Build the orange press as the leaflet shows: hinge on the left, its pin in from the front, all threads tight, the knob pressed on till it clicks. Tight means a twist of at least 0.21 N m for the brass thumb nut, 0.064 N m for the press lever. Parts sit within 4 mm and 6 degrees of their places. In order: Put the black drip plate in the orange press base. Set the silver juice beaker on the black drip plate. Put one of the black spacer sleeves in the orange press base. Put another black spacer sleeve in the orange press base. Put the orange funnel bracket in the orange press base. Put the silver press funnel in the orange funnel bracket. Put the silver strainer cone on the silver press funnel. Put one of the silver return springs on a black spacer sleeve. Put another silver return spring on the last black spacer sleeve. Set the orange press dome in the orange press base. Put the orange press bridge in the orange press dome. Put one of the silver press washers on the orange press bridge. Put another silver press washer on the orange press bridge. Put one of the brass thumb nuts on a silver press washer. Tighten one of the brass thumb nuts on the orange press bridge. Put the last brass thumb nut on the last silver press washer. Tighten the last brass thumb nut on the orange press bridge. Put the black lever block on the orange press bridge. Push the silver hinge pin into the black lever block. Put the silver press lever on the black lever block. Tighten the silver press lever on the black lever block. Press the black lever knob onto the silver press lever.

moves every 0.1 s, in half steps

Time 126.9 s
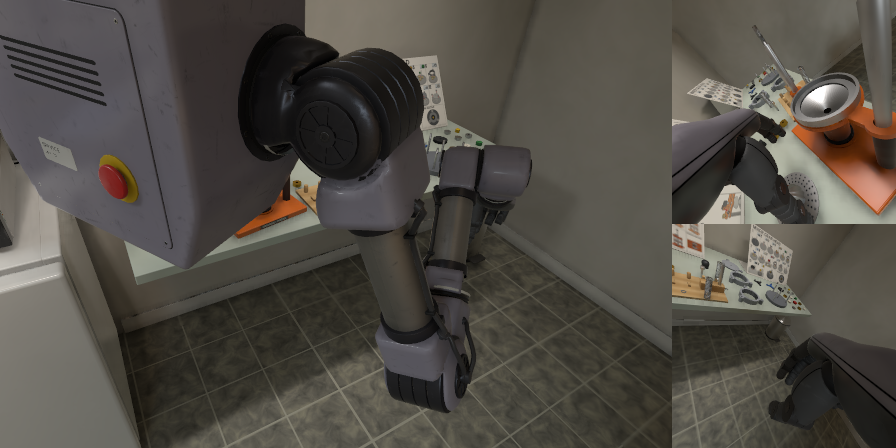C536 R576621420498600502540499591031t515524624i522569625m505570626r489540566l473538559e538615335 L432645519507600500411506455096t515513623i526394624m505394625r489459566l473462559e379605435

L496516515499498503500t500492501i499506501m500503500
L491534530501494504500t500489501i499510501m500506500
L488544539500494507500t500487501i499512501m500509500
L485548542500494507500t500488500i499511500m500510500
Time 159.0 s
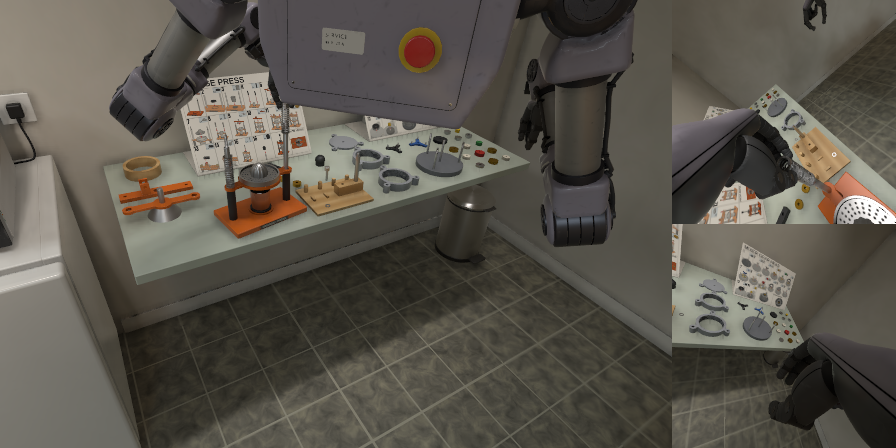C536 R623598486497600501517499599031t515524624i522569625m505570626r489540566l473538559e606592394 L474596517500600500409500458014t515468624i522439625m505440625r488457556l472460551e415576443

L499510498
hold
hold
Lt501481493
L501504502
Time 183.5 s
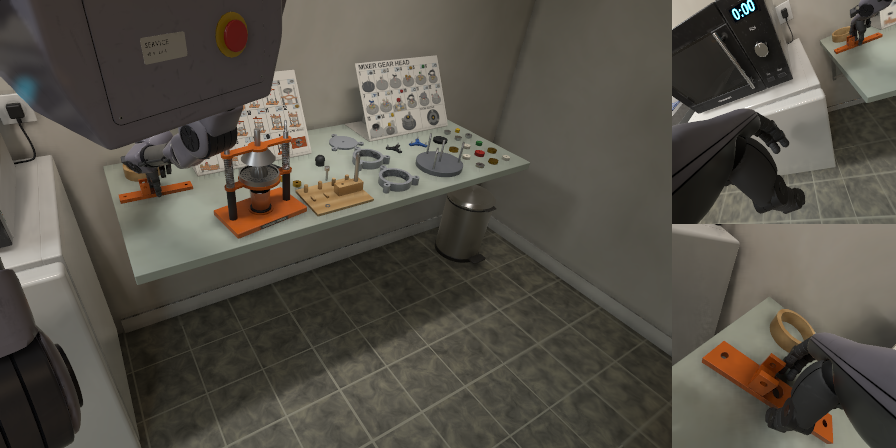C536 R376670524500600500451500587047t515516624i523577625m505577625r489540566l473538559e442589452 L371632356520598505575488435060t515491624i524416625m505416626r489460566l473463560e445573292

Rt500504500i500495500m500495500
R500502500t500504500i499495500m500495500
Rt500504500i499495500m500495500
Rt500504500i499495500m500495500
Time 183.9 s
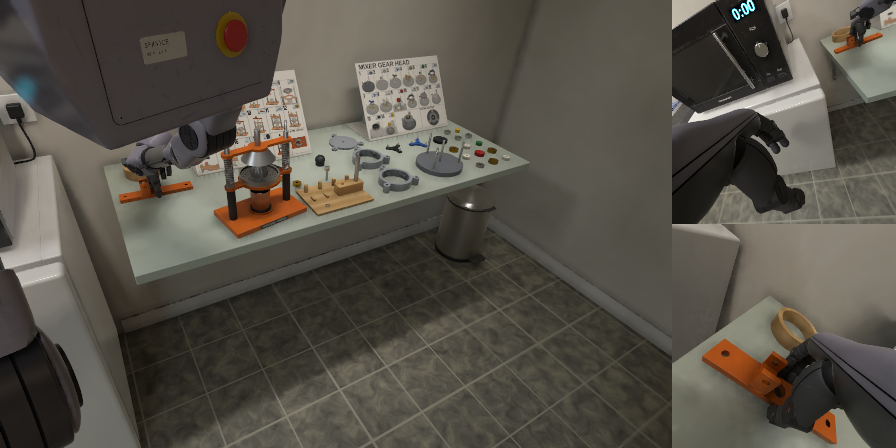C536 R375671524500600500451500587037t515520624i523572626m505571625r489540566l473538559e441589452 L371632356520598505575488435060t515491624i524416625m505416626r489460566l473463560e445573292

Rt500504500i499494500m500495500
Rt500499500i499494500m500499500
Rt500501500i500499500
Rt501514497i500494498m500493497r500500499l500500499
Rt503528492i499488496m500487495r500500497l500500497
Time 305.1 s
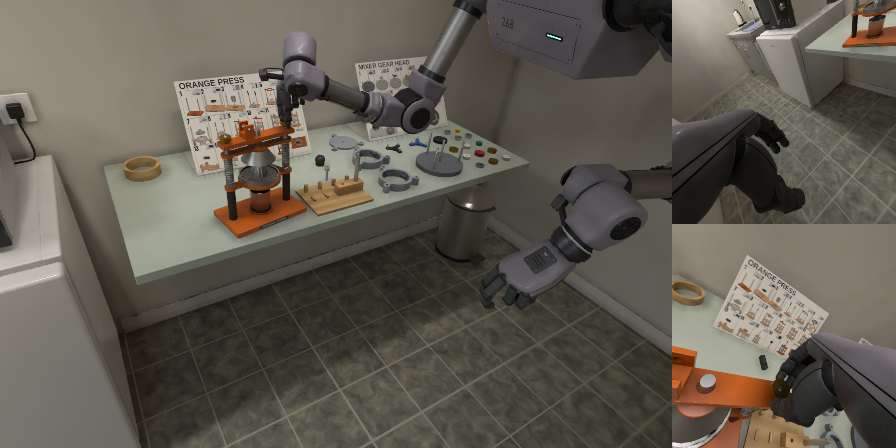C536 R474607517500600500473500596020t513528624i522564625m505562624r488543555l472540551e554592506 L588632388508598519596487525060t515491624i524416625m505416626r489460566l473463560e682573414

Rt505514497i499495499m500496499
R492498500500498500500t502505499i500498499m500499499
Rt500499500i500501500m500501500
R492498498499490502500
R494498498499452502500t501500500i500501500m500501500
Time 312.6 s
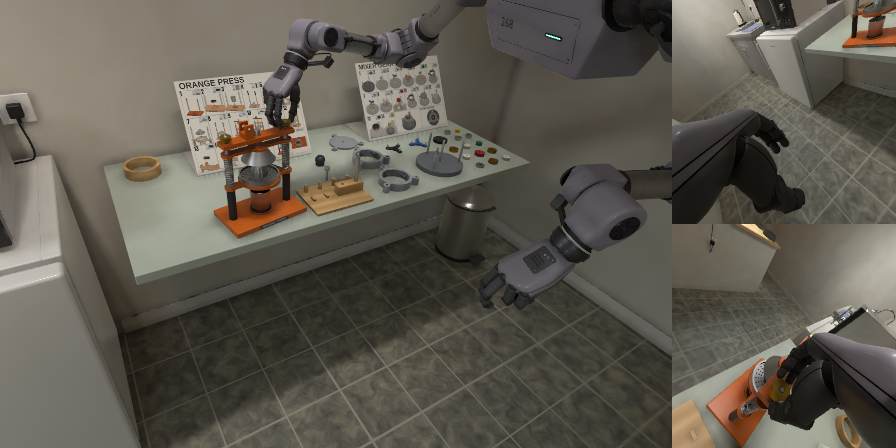C536 R474608517500600502449502414033t515523624i523570625m505571625r489540566l473538559e557569573 L588632388508598520596488525060t515491624i524416625m505416626r489460566l473463560e683573413

R499498502496392499500
R500498500499392498500
R500498500501398498500
R501498498499420498500
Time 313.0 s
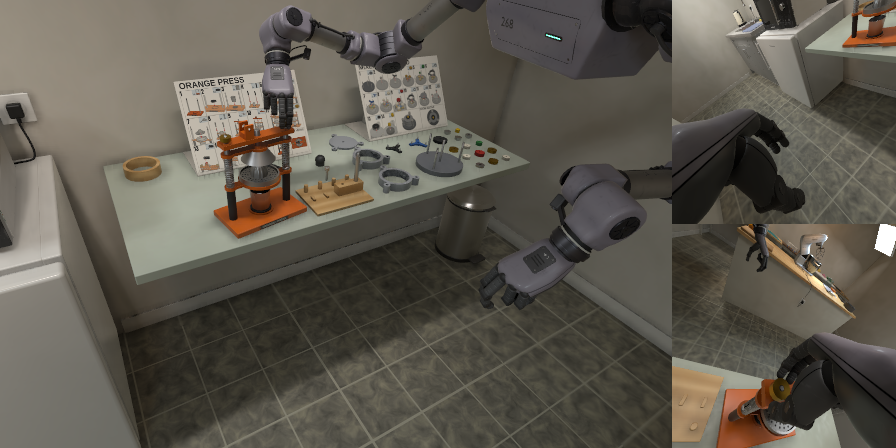C536 R474607517499600500525501403033t515523624i523570625m505571625r489540566l473538559e542572559 L588632388508598519596488525060t515491624i524416625m505416626r489460566l473463560e682573414

R500500500501452498500
R501500502501478498500
R500500500501492498500
hold
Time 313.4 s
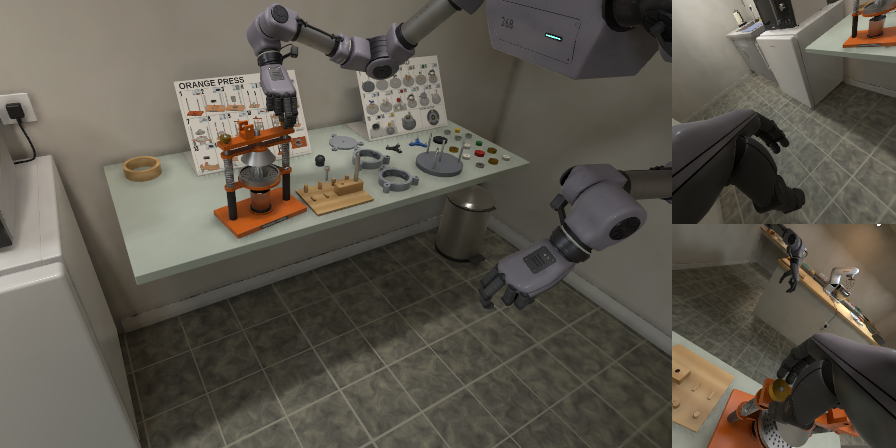C536 R474607517499600499546500411033t515523624i523570625m505571625r489540566l473538559e537573553 L588632388508598519596488525060t515491624i524416625m505416626r489460566l473463560e682573414

hold
R500500500502502501500t500502500i500499500m500499500
Rt500505500i500496500m500496500
R500500500500504500500
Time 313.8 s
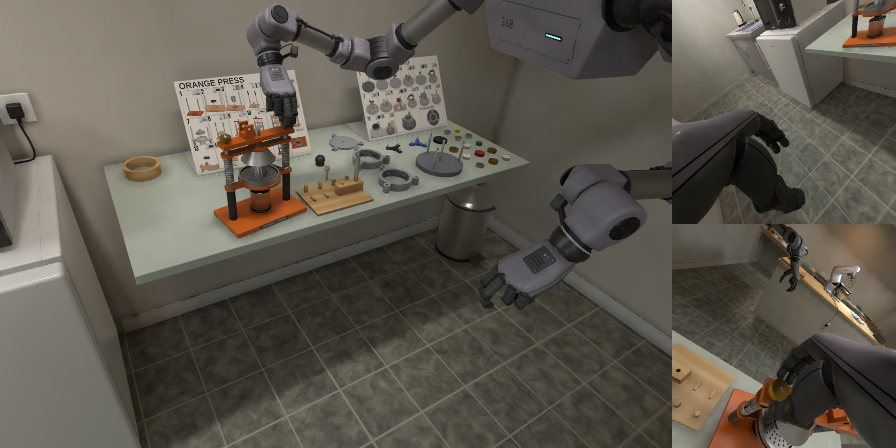C536 R474607517499600500546500411030t515525624i522569625m505570625r489540566l473538559e537573553 L588632388508598519596487525060t515491624i524416625m505416626r489460566l473463560e682573414

Rt500504500i500496500m500496500
R500500500500502500500t500499500i500496500m500496500
R500500500500502500500i500501500m500496500
R500500500500504500500i500501500m500496500
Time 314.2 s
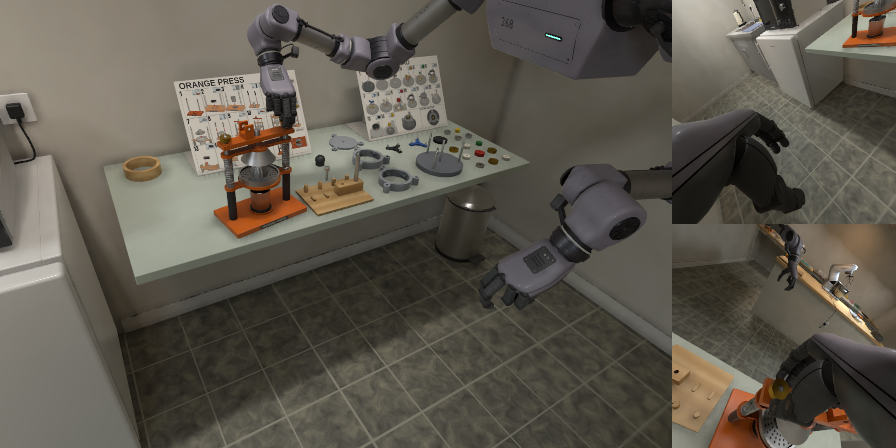C536 R474607517500600500544500410024t515526624i522566625m505564625r489540566l473538559e537573553 L588632388508598519596487525060t515491624i524416625m505416626r489460566l473463560e682573414

R500500500500510500500m500495500
R500502500500548500500t500501500m500501500
R499502502500588500500t501507499i500497500m500498499r500500499l500500499
R501500502500608500500t501512497i500495499m500497498r500500497l500500497
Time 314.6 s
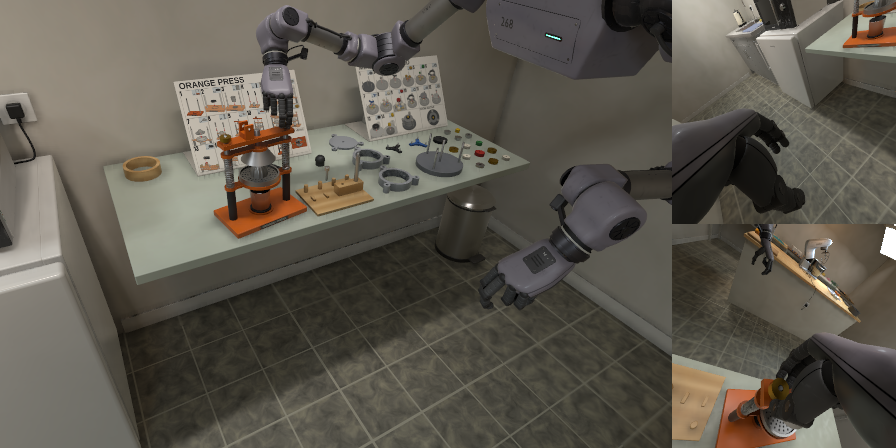C536 R474608517500600501511501401024t514526624i522567625m505564625r489540566l473538559e544571562 L588632388508598520596487525060t515491624i524416625m505416626r489460566l473463560e682573413

R500500500499612502500t502515496i499492498m500492497
R501500498498610501500t502515496m500491497r500500497
R501498496498614501500t502515496i499492498m500491497r500500497l500500498
R499498496497614503500m500492497l500500498
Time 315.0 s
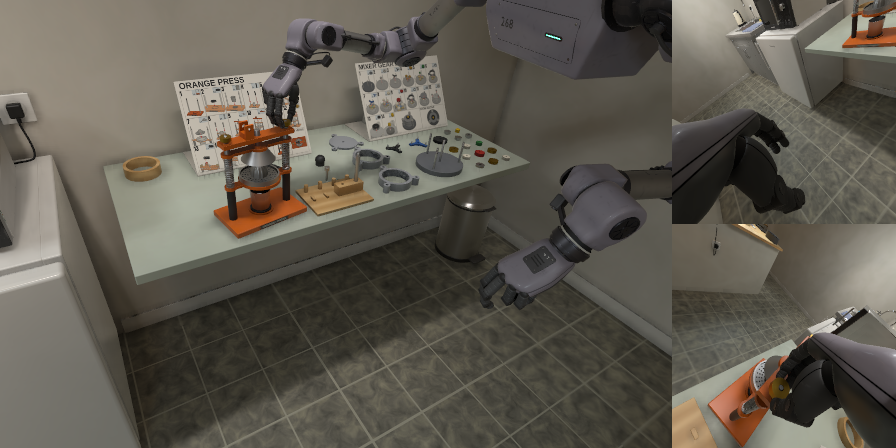C536 R474608517501600501434502424021t514528624i522565625m505562625r489540562l473538556e559570573 L588632389508598520596487525060t515491624i524416625m505416626r489460566l473463560e682573413

R499498496499612504500t503516496r500500497l500500498
R499498498499612502500t503517495r500501497l500500498
R497498497499614502500
R497498497501612502500i500494498r500501498l500501498
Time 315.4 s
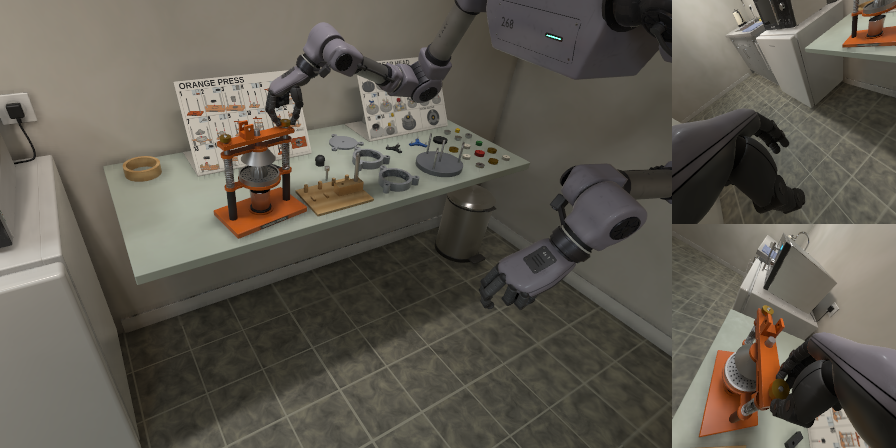C536 R474608518500600499400500496021t513527624i522564625m505561625r488541558l473538554e568590548 L588632388508598519596487525060t515491624i524416625m505416626r489460566l473463560e682573414

R497498495502614501500
R497498497502612499500t504518495i500495498m500494497r500501498l500501498
R497498497502612499500
R495498497502614501500
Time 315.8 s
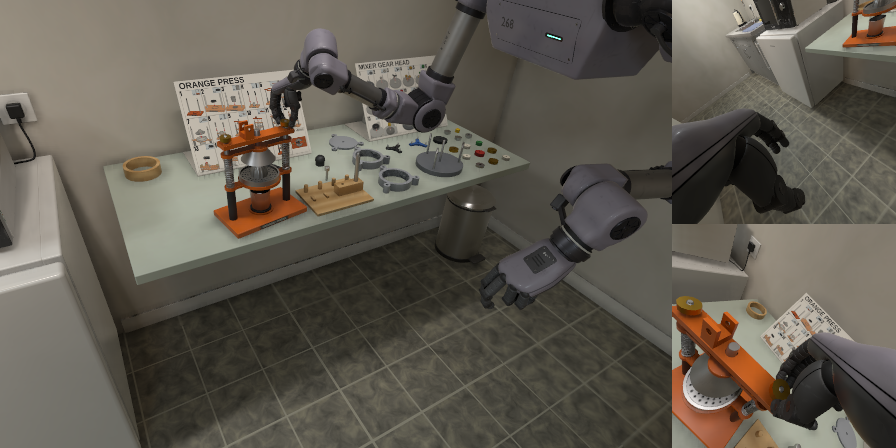C536 R474608518501600499430501572022t513527624i522564625m505562625r488542556l472539552e563595515 L588632388508598519596487525060t515491624i524416625m505416626r489460566l473463560e682573414

R495496497504604501500t505518495r500501499l500501499
R495496497504566501500
R494496498502526501500
hold
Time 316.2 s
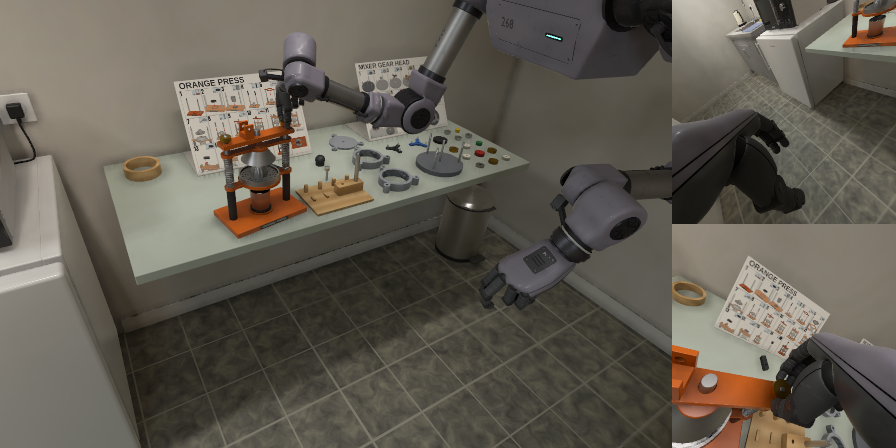C536 R474608517500600500473500596021t513528624i522564624m505563625r488543556l472540551e554592506 L588632388508598519596487525060t515491624i524416625m505416626r489460566l473463560e682573414

hold
R494496498500498500500t504513497i500496499m500493497
Rt501504499i500499500m500498499
R494498498500496500500t500499500i500501500m500501500
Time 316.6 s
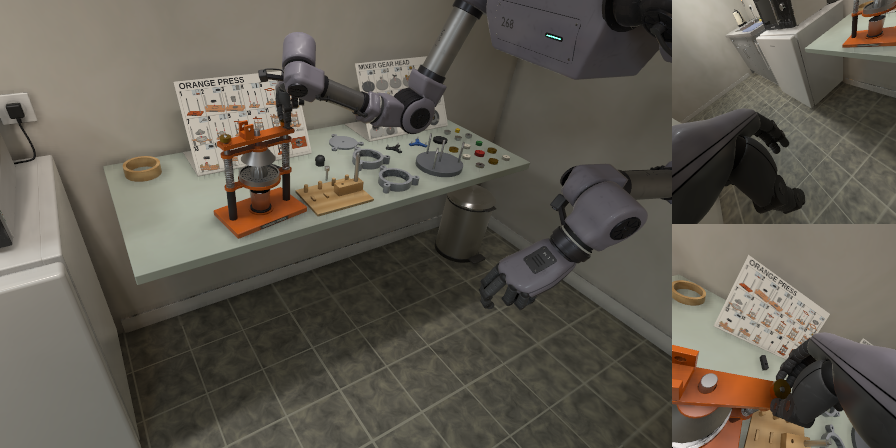C536 R474608517500600500473500596022t513527624i522565625m505563625r488543555l472540551e554592506 L588632388508598519596487525060t515491624i524416625m505416626r489460566l473463560e682573414

R496498499500490500500
R498498499500454500500t500499500i500501500
R500500500500414500500i500502500m500501500
R502500501500396500500t500497500i500504500m500503500
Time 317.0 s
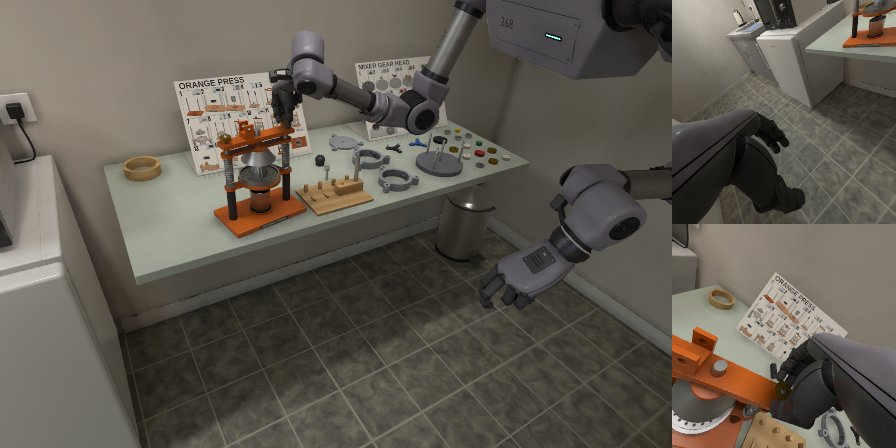C536 R473608517500600500442500582026t514525624i522566625m505565625r488543555l472540551e560594511 L588632388508598519596487525060t515491624i524416625m505416626r489460566l473463560e682573413

R500500500500394500500t500497500i500503500m500504500
R500498500499390502500i500501500m500502500
R502498501498390501500t501499500i500501500m500503500r500499503l500499503
R502498501498390499500r500498504
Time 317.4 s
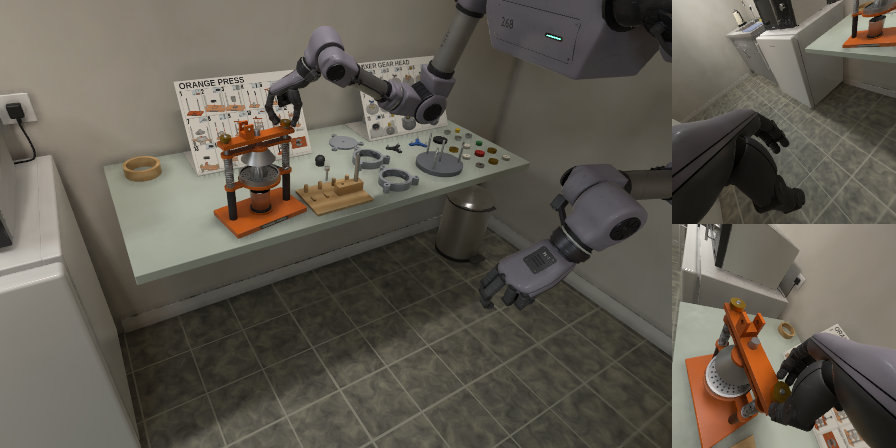C536 R473608517500600501401500516032t514522624i522568625m505568625r488543556l472540551e568593536 L588632388508598520596487525060t515491624i524416625m505416626r489460566l473463560e683573413

R500500500498392499500r500498504l500499504
R502500499498390499500t500501500i500501501r500499505l500499504
R502500499496392499500t500501500r500499505l500499504
R502500501496394499500r500499505l500499504
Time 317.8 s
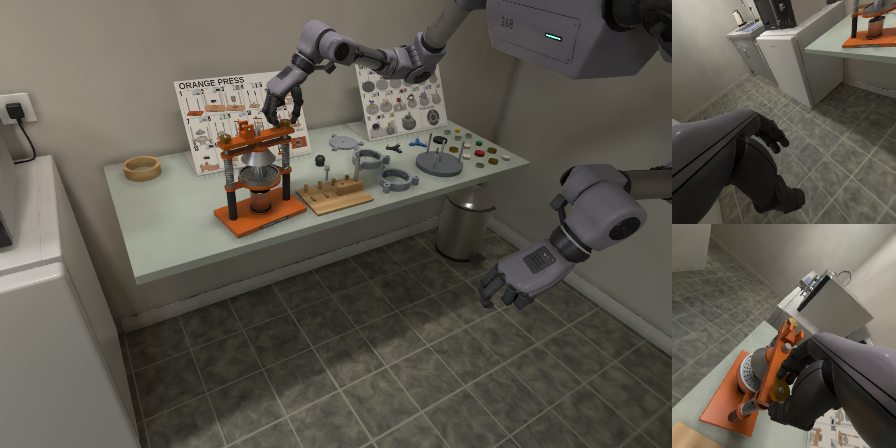C536 R474608517500600502420501440033t514523624i523570625m505570625r489540562l473538556e563576568 L588632389508598520596487525060t515491624i524416625m505416626r489460566l473463560e683573413

R499498502496392499500t501500500i500501500
R499496502498392499500r500500502
R498496499498390499500l500500501
R500498500499390498500
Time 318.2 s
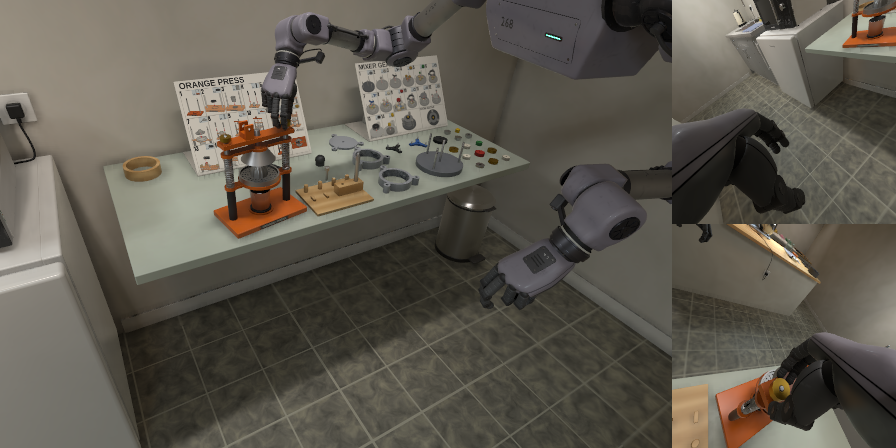C536 R474608517499600502477501403033t515523624i523571625m505570625r489540565l473538559e550569569 L588632388508598519596488525060t515491624i524416625m505416626r489460566l473463560e682573414

R500498500499396498500
R501498498499424498500
R501500498501452498500
R502500501501478498500
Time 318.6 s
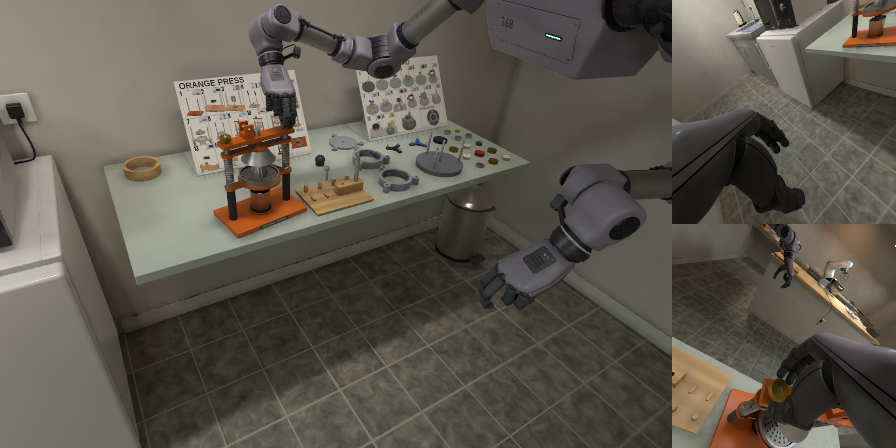C536 R474607517499600500540500409033t515523624i523571625m505570625r489540566l473538559e538573554 L588632388508598519596488525060t515491624i524416625m505416626r489460566l473463560e682573414

R500500500501492498500
hold
hold
Rt500501500i500498500m500498500
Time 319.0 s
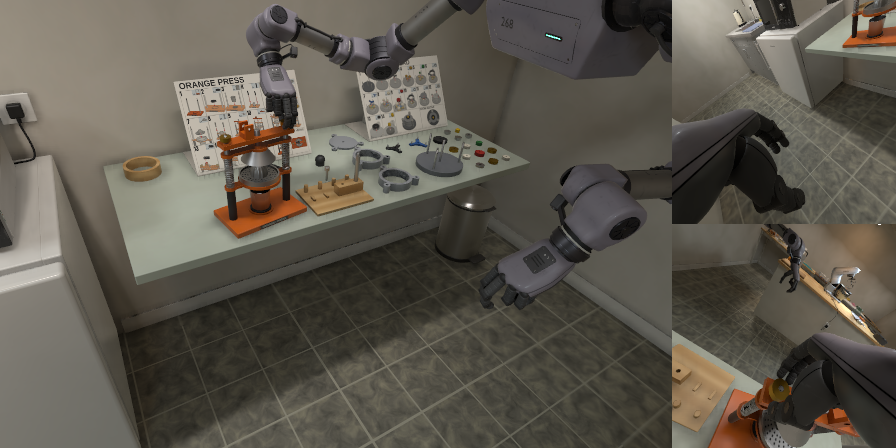C536 R474608517500600500546500411033t515523624i523571625m505570625r489540566l473538559e537573552 L588632388508598519596488525060t515491624i524416625m505416626r489460566l473463560e682573414

R500500500500502500500t500505500i500495500m500495500
R500500500500504500500m500495500
Rt500504500i500495500m500495500
R500500500500504500500t500499500i500495500m500495500
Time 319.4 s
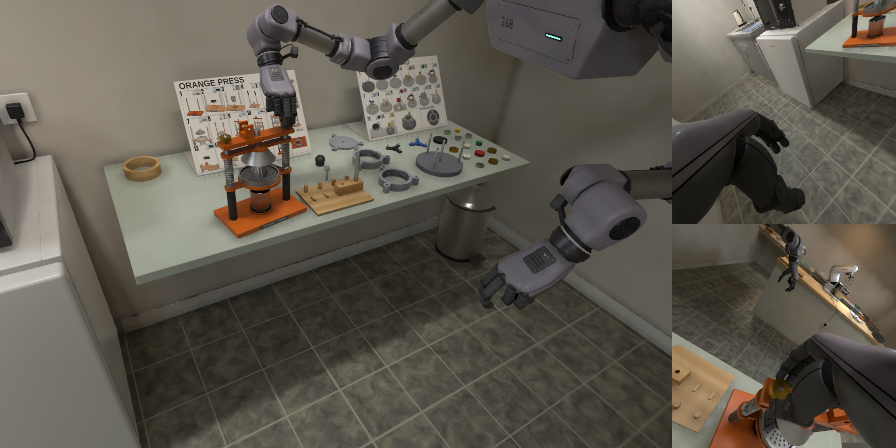C536 R474608517500600500545500411025t515526624i522566626m505565625r489540566l473538559e537573553 L588632388508598519596487525060t515491624i524416625m505416626r489460566l473463560e682573414

Ri500499500m500495500
R500500500500502500500t500501500i500498500m500499500
R499500502500510500500t501509499i500496499m500498499l500500499
R499502502502548501500t501514497i499493498m500495497r500500497l500500497
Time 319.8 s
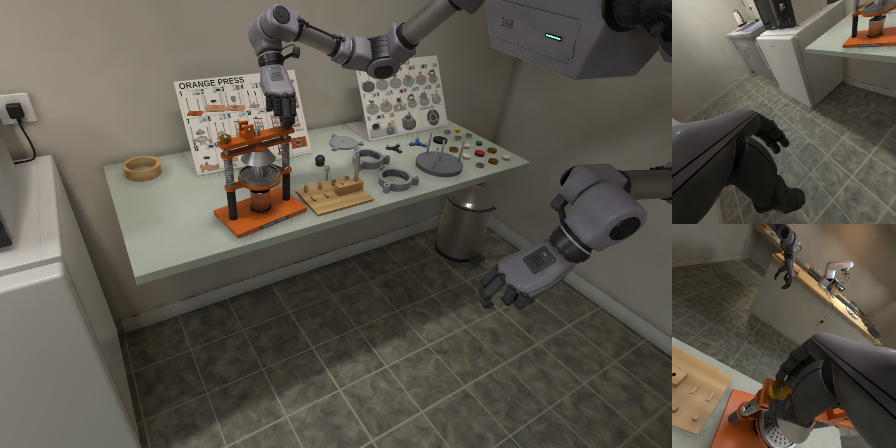C536 R474608517500600500537500407023t515526625i522565626m505563626r489540566l473538559e538573554 L588632388508598519596488525060t515491624i524416625m505416626r489460566l473463560e682573414

R499502502502588501500m500494497
R500502500499608502500i499492498m500493497r500500497
R500500500498612501500t502513496i499491497r500500497l500500498
R500500500498612501500t502515496i499490497m500492497l500500498
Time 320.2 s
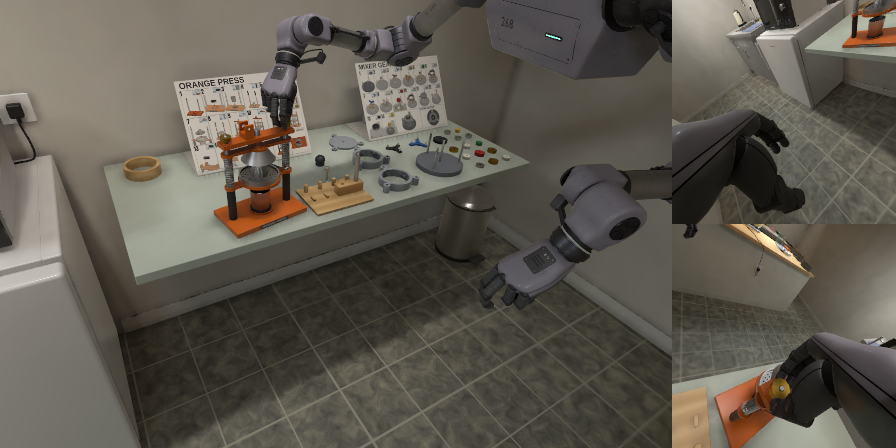C536 R474608517501600501461501408022t515527624i522565625m505563625r489540561l473538556e552568571 L588632388508598520596487525060t515491624i524416625m505416626r489460566l473463560e683573413

R501500498499610502500t502516495r500500497l500500498
R499500496499612504500r500501497l500500498
R499500498499614504500l500501498
R499500498499612502500
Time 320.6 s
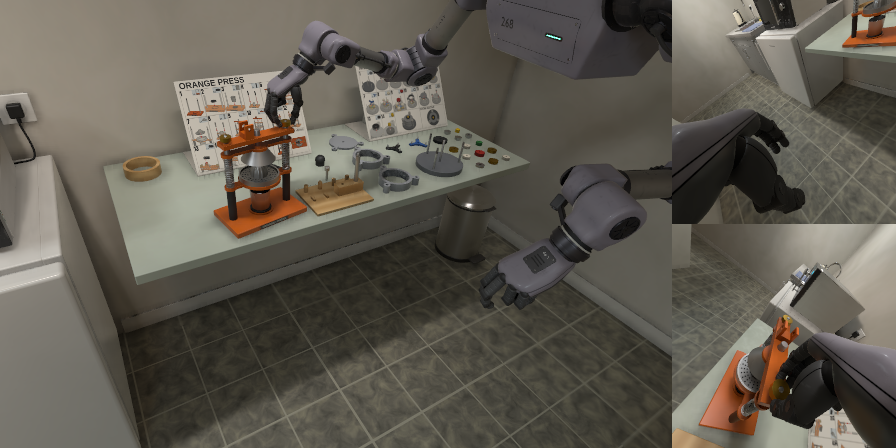C536 R474608517500600500406500466021t514526624i522563625m505562625r488541558l473538553e565580564 L588632389508598519596487525060t515491624i524416625m505416626r489460566l473463560e682573414

R498498499499614502500i499492498m500494498r500501498l500501498
R498498499502612501500
R497500497502612499500t504518496i499493498r500501498l500501498
R497500497502612499500
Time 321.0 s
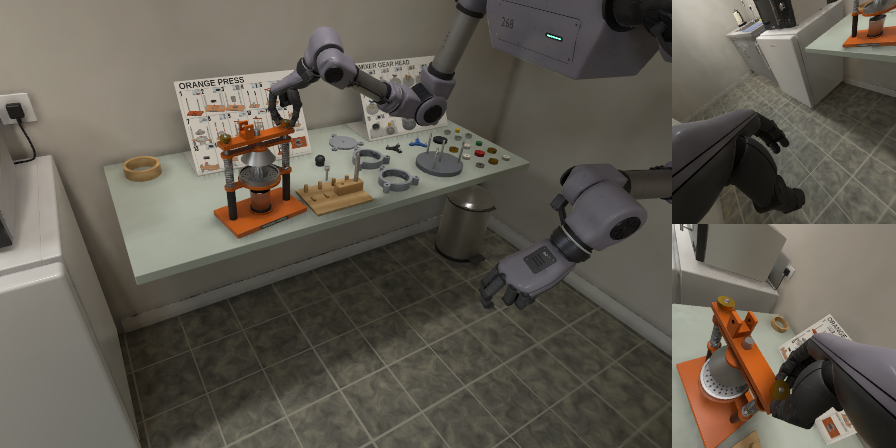C536 R474608517500600499412501547022t513526624i522563625m505562625r488542556l472539551e567595528 L588632388508598519596487525060t515491624i524416625m505416626r489460566l473463560e682573414

R497498497502614501500
R499500498502612501500
R497498497502604499500
R497498497502568499500
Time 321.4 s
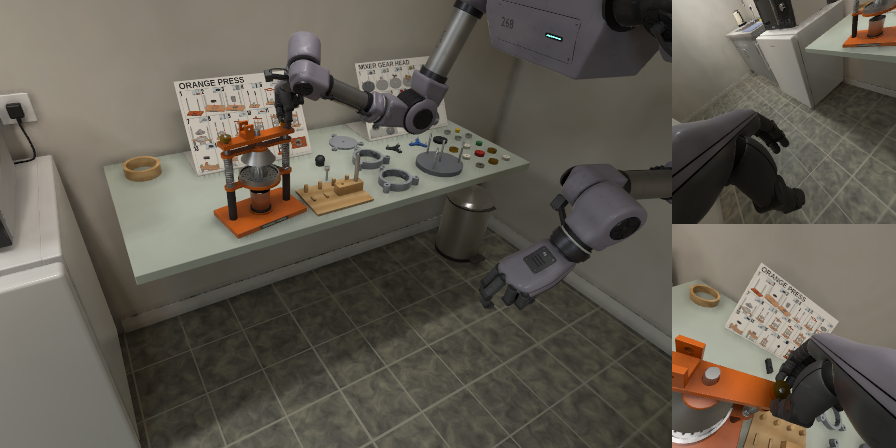C536 R474608517500600499462501593021t513526624i522563625m505562625r488542556l472540551e556593508 L588632388508598519596488525060t515491624i524416625m505416626r489460566l473463560e682573414

hold
hold
hold
Rt504513497i500495499m500494498r500501500
Rt501504499i500498499m500498499r500501500
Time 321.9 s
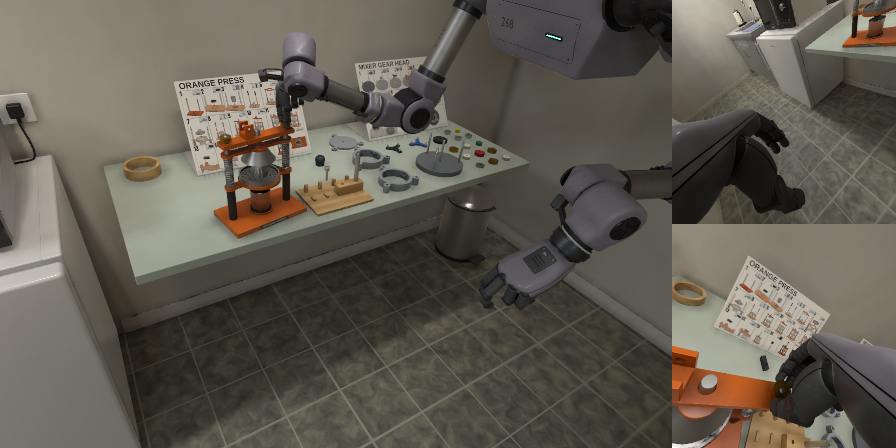C536 R474608517500600500473500596021t514527624i522563625m505563625r488542556l472540551e554592506 L588632388508598519596487525060t515491624i524416625m505416626r489460566l473463560e682573414

R496498499500498500500t500499500i500501500m500501500r500499500
R496498499500490500500r500499500
R499500498500454500500i500501500m500501500
R501502498500414500500t500499500i500502500m500501500
